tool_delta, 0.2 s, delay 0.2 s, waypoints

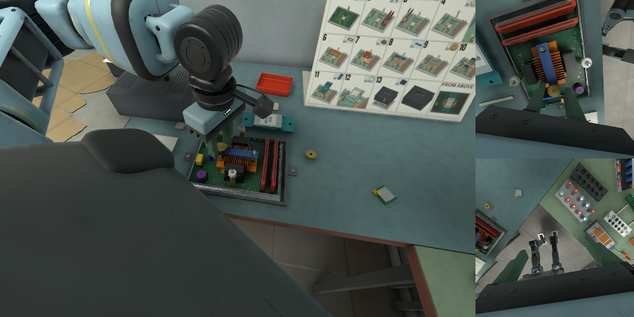R 306 81 -28, 0 100 0, 73 0 -69, 110. L -37 329 274, 0 100 0, -61 0 -79, 36. Base. Head 43 54. Camera 397, 0 81 59, 100 0 0

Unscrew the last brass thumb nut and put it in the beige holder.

R501500500 L499500501500500499500 B500500500
